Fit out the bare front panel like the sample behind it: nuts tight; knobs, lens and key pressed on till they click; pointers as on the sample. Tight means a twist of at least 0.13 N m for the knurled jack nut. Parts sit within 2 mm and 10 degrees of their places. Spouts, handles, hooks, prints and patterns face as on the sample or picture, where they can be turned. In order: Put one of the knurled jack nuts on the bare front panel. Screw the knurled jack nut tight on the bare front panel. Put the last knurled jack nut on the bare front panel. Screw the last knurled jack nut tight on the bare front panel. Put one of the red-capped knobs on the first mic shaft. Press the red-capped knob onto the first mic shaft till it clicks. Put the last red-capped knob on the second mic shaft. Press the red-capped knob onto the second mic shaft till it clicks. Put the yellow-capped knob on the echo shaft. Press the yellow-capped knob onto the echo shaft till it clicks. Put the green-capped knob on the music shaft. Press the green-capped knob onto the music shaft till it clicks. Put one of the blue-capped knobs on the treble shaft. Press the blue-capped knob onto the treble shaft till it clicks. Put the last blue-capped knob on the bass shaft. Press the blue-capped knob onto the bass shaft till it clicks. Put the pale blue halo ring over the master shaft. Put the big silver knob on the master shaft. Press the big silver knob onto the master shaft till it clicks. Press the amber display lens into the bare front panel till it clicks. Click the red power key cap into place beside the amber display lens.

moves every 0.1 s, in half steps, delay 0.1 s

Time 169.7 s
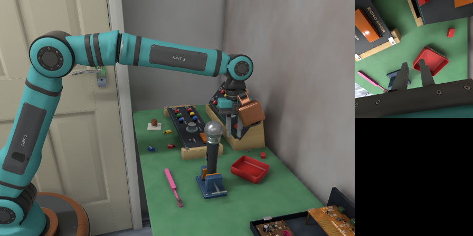C526 R556619453500599489600500500024

R605528495547516498500
R600538508548516497500
R593550523546516495500
R577554534544516496500
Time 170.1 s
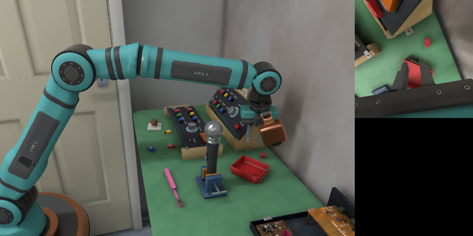C526 R571624453501599512600500492024

R557552541539514495500
R536540535529512495500
R517522523
R504508511
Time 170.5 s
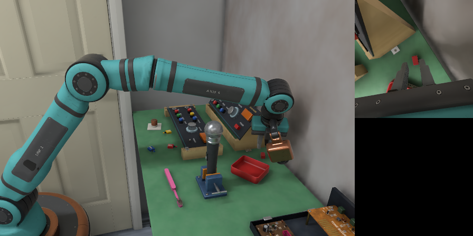C526 R581632459505595532599500484024

hold
hold
hold
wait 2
R499496502
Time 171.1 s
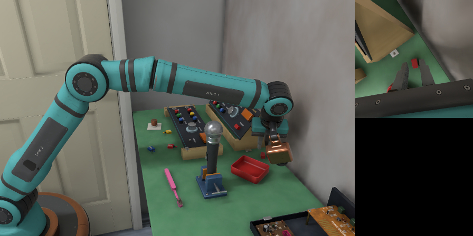C526 R581633459506594534599500483024

R498498503
hold
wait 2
R498506499
R498518499
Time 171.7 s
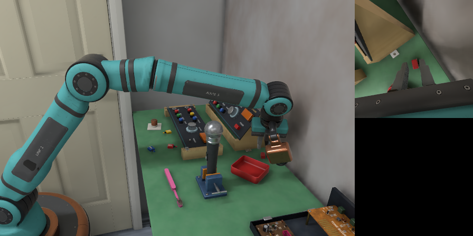C526 R581633460506594534599500483024

R498530499
R498536499
R498532499
R497524500
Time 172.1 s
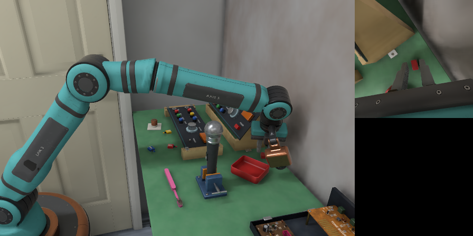C526 R581638460506594534599500483024

R497512500
hold
hold
R498498499500500500476
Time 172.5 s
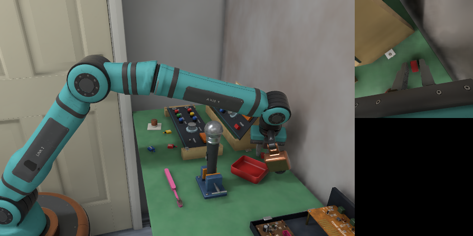C526 R581641460506594534599500483024

hold
hold
hold
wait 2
R497476500500498500500
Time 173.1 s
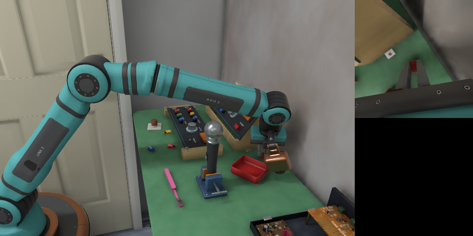C526 R581641460506594534599500483013

R496450499500496500500
R489414501500492500500
R478390503500488500500
R462378506500484500500
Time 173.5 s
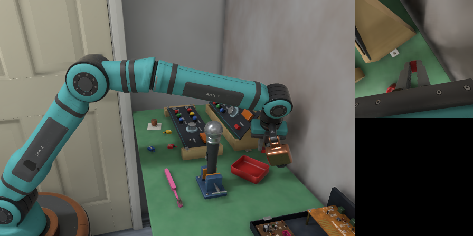C526 R580630460504594534599500487013

R447374510500482500500
R429380514500482500500
R415392515502482501500
R401404517502482501500
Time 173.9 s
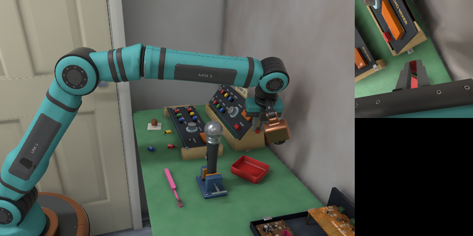C526 R572613461502594534600500495013

R391416520502482501500
R382430523500482500500
R375442522500482500500
R369454523500482500500
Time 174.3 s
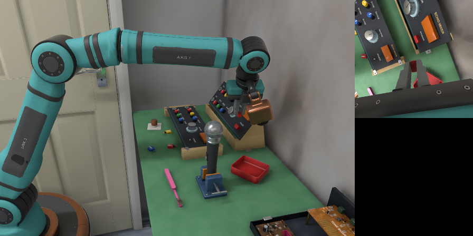C526 R554600465498594534600500506013

R366466523500482500500
R363478524500482500500
R365492525500482500500
R372516523500486500500
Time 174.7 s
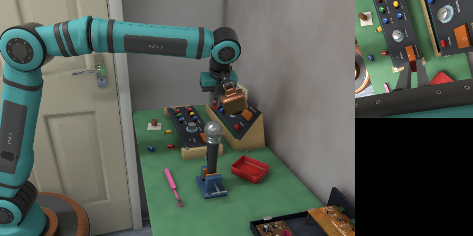C526 R530595470495594534599499517013

R386542521499490502500
R422578513
R457606507
R484622501
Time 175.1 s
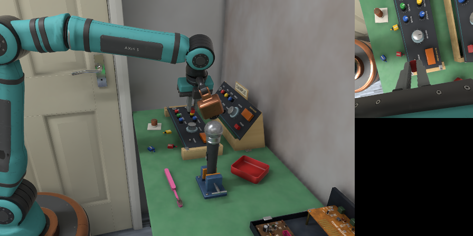C526 R515605473493594533598500521013

R494622501
R497604500
R497580500
R498548499
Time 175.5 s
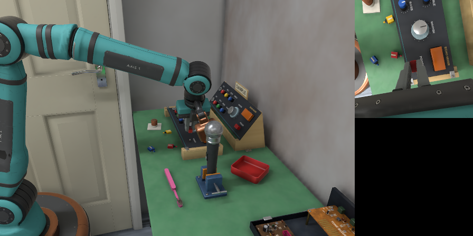C526 R515624473492594533598500521013

R497524498
hold
hold
hold
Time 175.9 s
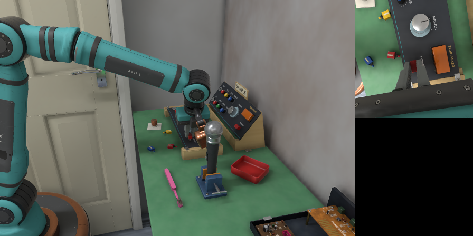C526 R514627473493594533598500521013

R500506500
R500512500
R500520500
R499522502501500498500
R499522502
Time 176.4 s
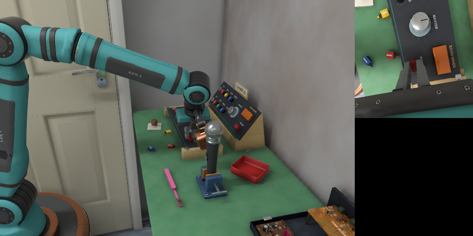C526 R515629473492594533598500521013

R499518502
R498518503
hold
R497506500
R498496499
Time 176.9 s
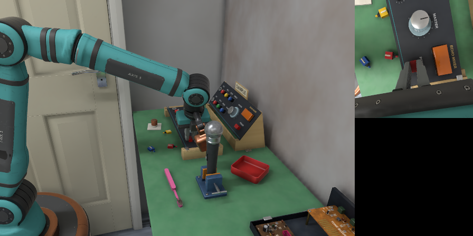C526 R515630473493594534598499521013

R498494499
hold
hold
hold
R498494499500500500510
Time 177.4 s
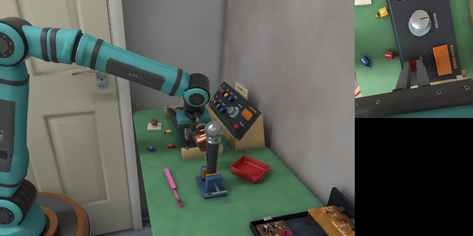C526 R515630473493594534598500521013

R498494499500500500507
hold
hold
R497486500
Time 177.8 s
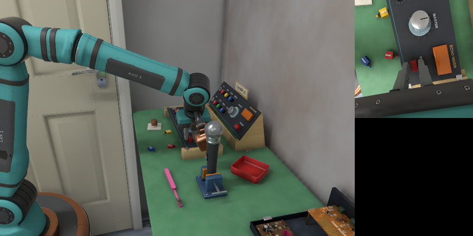C526 R515630473493594534598500521020

R497464500
R495436496494492498540
R492414494484482495500
R485400491475474493500
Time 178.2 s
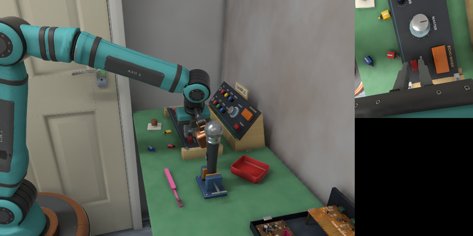C526 R515626473493594533598500522021

R477394487470470490500
R464398485469468488500
R449406481468466486500
R439428481473468486500
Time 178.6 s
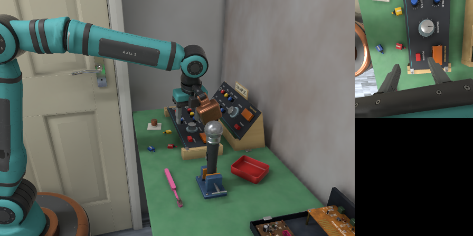C526 R511608470494599515592500539060

R436456481477474487500
R448482485483482492500
R469496491489490494500
hold
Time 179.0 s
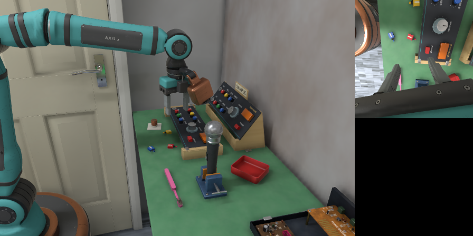C526 R501600468500600502585500552060

R494498498498498499500
hold
hold
R498498499
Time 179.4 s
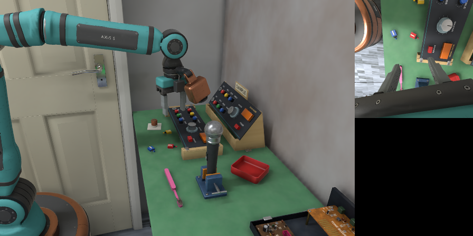C526 R501601468500600500585500553060

hold
hold
hold
hold
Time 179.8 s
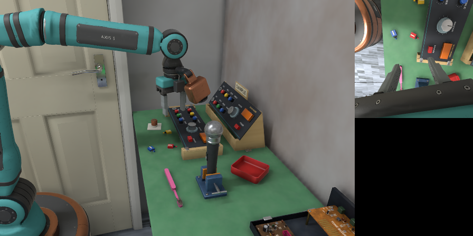C526 R501601468500600500585500553060

hold
hold
hold
hold
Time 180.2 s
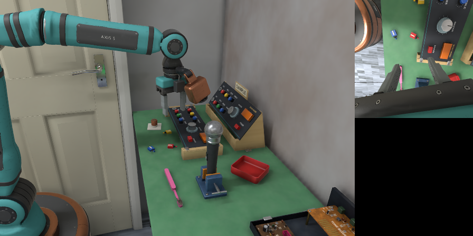C526 R501601468500600500585500553060

done
